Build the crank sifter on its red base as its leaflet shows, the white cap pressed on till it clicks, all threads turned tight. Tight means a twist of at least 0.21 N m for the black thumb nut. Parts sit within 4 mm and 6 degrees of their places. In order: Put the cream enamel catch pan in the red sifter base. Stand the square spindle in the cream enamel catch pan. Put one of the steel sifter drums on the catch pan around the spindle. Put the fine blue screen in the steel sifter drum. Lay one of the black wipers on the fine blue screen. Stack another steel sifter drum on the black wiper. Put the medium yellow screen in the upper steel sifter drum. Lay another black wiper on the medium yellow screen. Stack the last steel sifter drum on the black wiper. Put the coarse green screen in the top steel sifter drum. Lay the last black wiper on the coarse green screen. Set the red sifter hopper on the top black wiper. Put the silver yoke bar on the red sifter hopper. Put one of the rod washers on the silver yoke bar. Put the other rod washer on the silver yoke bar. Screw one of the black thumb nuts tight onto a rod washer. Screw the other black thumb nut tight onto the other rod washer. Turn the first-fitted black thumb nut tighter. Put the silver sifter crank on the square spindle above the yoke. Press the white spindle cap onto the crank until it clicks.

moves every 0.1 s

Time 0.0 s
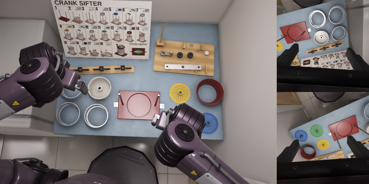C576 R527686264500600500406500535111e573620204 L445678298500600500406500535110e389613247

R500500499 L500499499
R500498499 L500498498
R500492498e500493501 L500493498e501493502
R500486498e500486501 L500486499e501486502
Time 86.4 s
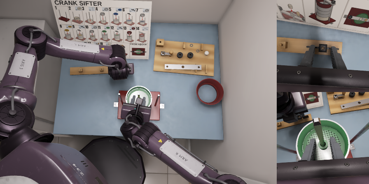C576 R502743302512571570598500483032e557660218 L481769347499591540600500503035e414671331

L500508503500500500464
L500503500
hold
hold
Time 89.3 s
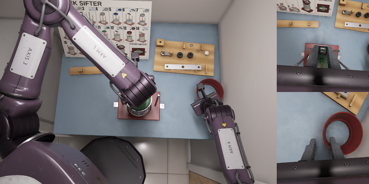C576 R571759304503592540587477545032e561652214 L500712313502591541600500496019e451613326

L501498479e517483483
L500502489e509493491
R499500500 Le503499498
hold
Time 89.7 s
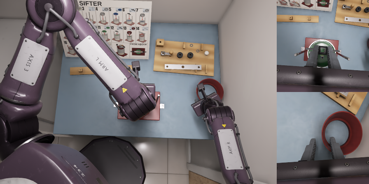C576 R571759304504591541586476544032e561652214 L501712307502591541600500496019e456608321

hold
R498499499
hold
L499499498
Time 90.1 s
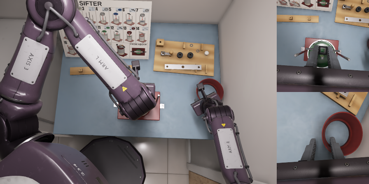C576 R571759305504591541586476544032e561652214 L500712307502591540600500496019e456608321

R498499499 L499499498
L499499498
hold
hold
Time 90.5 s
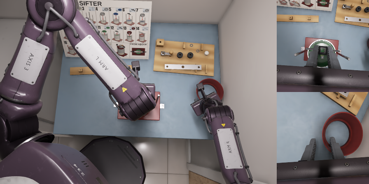C576 R571759305504591541586476544032e561652214 L500712307502591541600500496019e456608321

L500499492500501500500e506496494
L500500485e511495490
L500504484
L500508488
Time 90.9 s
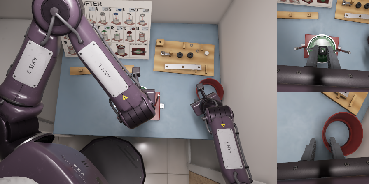C576 R570759304504591541586476544032e561652214 L501713302502591541600500495019e459607318

L500510494
L499512498
L498514500
L498518500
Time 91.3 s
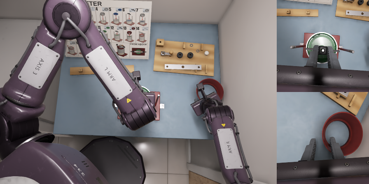C576 R571759305504591541586476544032e561652214 L501719301502591540600500495019e463611318

L499528499
L500538498
L500537499
L499530499e512519497
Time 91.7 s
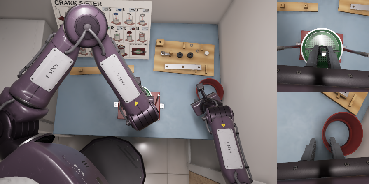C576 R571759305504591541586476544032e561652214 L501733301502591540600500495019e469621317

L498520500
L498512499
L499505499
hold
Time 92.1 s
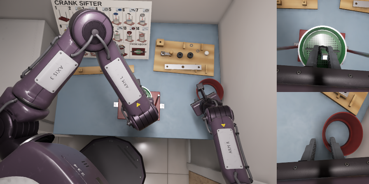C576 R570759305504591541586476544032e561652214 L501740301502591540600500495019e471625317

hold
hold
R499499499
hold
L499499500
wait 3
R499505500 L499500499500500500510
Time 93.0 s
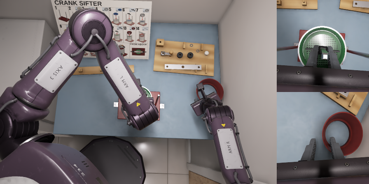C576 R571759305504591541586476544032e561652214 L501740301502591540600500495019e471625317

R499512502
R499518505
R500519508
R499515507
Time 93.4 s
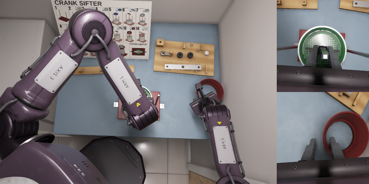C576 R571766307504591541586477544032e557658218 L501740301502591540600500495029e471625317

R499509504500500500469
hold
L499499499
hold
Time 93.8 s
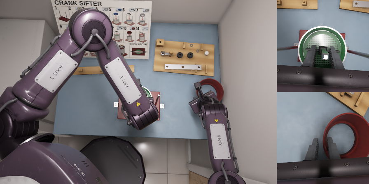C576 R571769308504591541586477545014e555660220 L501740301502591540600500495029e471625317

hold
hold
L499498499
L499492496
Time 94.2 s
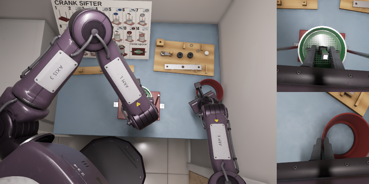C576 R571769308504591541586477545004e555660220 L501739301502591540600500495029e471625317

L499484492
L499476491501501500500
L499471495501503500500
L500469511501507500500
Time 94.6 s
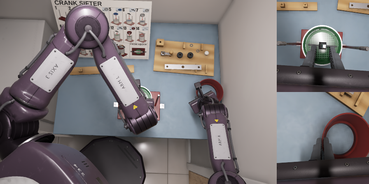C576 R571769308504591541586477545004e555660220 L501730299503591541600500493029e469618316

R499498499 L499468529502511500500
R499492500 L496468543503516499500e451474519
R498482500 L492470550504522499500e436477521
R493470498500499499500 L487473550505526499500e423487522
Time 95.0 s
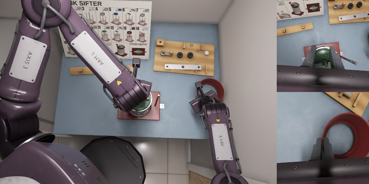C576 R571766308504591541587477544004e557658219 L500716316514589543595500469029e448607324

R487461497500498500500 L484476546505527498500e413499519
R485463497500498500500 L483481536504525497500
R485470497500498500500 L483486526504521498500
R485473497500498500500 L484489521503519498500
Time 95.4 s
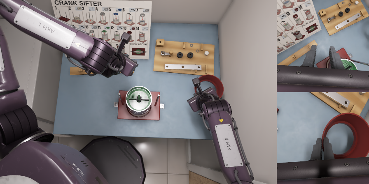C576 R565750308503591541585476547004e561647215 L493708333533586539577500436029e410611330

R486474496500498500500 L485490520503519498500
R486476496500498500500 L483491517503518498500
R484477496 L479493512502518498500
R483478496500498500500 L478495509502518497500
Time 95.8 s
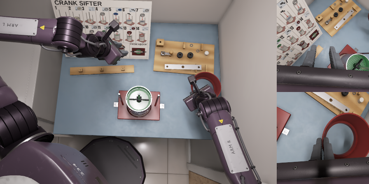C576 R558740307502591541584476549004e563640212 L485704341546583531556500417029e379637324

R484478495 L478495509502517497500e468558470
R482476495500498500500 L475495509502518497500e474538468
R472468494500498500500 L464497505502522497500e473530461
R461461492500497500500 L456497502502524496500e474520459
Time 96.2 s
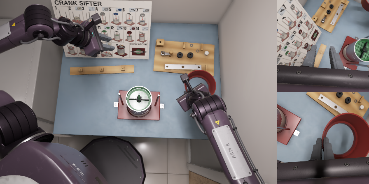C576 R548729305500591540583477551004e563634210 L473702345558580517529500404029e365659307

R455459490 L462498499501518497500e481505471
R452462489500498500500 L476499497500510498500e490496486
R451467489500498500500 L491500497
R450472489500498500500 L499500498
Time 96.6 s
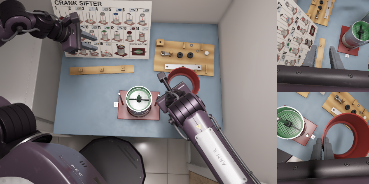C576 R527712301500591541581476554004e561624211 L461702345563577507511500401029e359661297

R448476488e486484516
R445481487500499500500e483485520
R442488486e481490524
R444495485 L499499498
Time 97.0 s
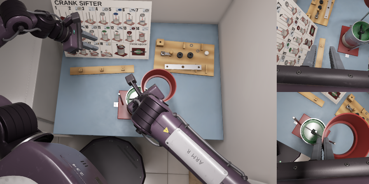C576 R503704296499591541580476555004e554618219 L462702345563578507511500401029e359661297

R454504487
R468514491
R485524495
R496530497
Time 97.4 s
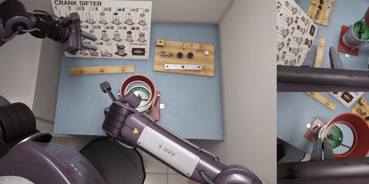C576 R488710293499591540580476555004e548621228 L461702345563578507511500401029e359661298

R500526498
R500518498
R500508498
hold
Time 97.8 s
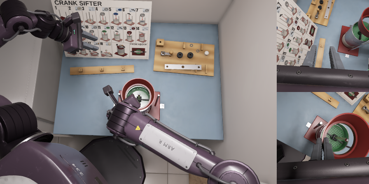C576 R488719293499591540580477555004e548626230 L462702345563578507511500401029e359661298

hold
hold
hold
hold
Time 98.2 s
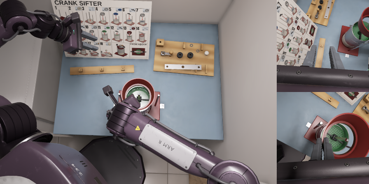C576 R488719293499591540580477555004e548626230 L462702345563578507511500401029e359661298

R501499499 L501499498
R501499498
R501500498
hold
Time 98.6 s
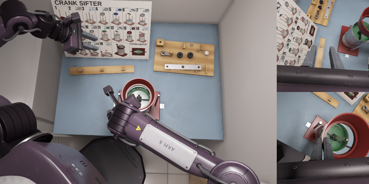C576 R488719293499591540580477555004e548626230 L462702345563578507511500401029e359661298

hold
hold
R500505499501500500500
R501512500
R501517499
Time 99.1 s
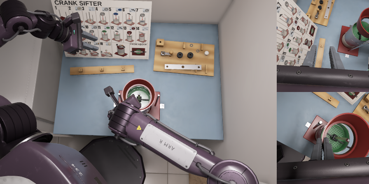C576 R489722293499591541580476555004e548628230 L462702345563578507511500401029e359661298

R501518499501500500500
R500516499
R500512498
R499509498
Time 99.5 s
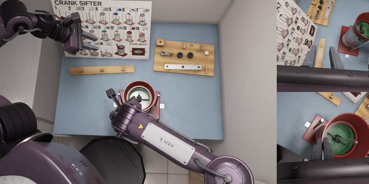C576 R489729293498591541580476555004e548632231 L462702345563578507511500401029e359661298

R500507498
R500504498
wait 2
R500500498500500500514
hold
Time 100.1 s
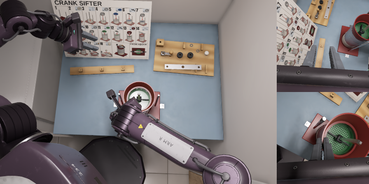C576 R489731293499591541580476555004e548634231 L462702345563578507511500401029e359661298

hold
hold
hold
hold
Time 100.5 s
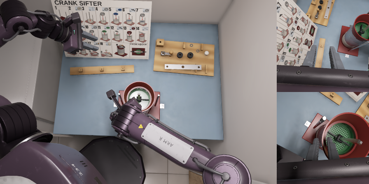C576 R489732293499591541580476555018e548634231 L462702345563578507511500401029e359661298

R500495497
R500489495
R501482491
R503475487
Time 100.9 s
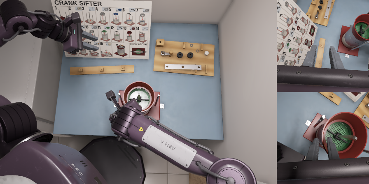C576 R489726291499591541580476555018e549631230 L462702345563578507511500401029e359661298

R512472489500501500500
R526474494499503500500
R540477499498506501500e517483473
R549479503497509502500
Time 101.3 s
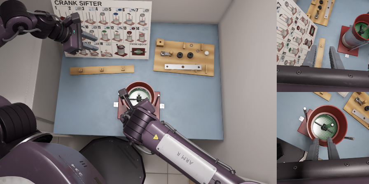C576 R503715289500592540584478550018e555623220 L462702345563578507511500401029e359661298

R554481505496513503500
R555484506495517504500
R555486506495521505500
R556486506494525507500
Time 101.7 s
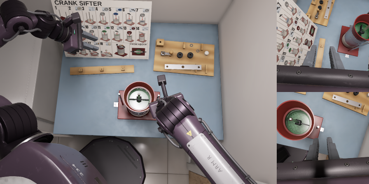C576 R528708292503595532596488525018e561621209 L462702345563578507511500401029e359661298

R554488506494526508500
R551489506495525507500
R541491504497520506500
R527494502499512504500
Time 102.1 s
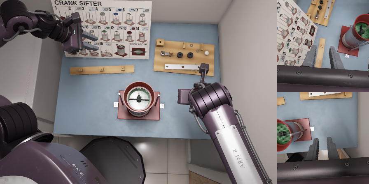C576 R547704295502597525600499494018e562621207 L462702345563578507511500401029e359661298

R514497500499506501500
R505498498
hold
hold
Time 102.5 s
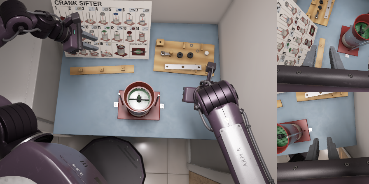C576 R550703295503597524599500489018e562622207 L462702345563578507511500401029e359661298

hold
hold
R500500498
hold
R499500498
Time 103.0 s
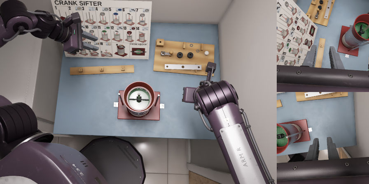C576 R551703295503597524599500489018e562622207 L462702345563578507511500401029e359661298

hold
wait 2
B501500503
B505499514
B511497529
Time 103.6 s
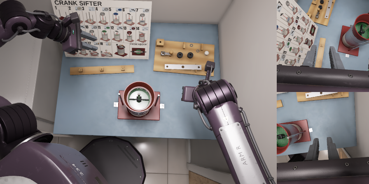C576 R549703297502597524600500491018e563622209 L460702346563578508513500401029e358661297

B517496543
B521495554
B524495563
B526495568
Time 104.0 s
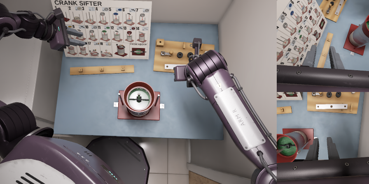C576 R542704318498597524600500507018e569622233 L446702351560578518529500404029e353661286

B526495570
B525495568
B524495563
B521495555
